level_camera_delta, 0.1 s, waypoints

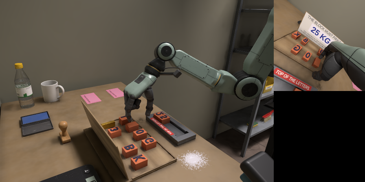R 13 393 688, 1 100 0, -87 1 -50, 39, tips 19 16 149, 19 96 150, 8 53 89, -14 49 79. Camera 464, 1 39 92, 100 -1 0

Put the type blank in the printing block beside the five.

R473513489500499502499t500500500i500501500m500500501r500500500
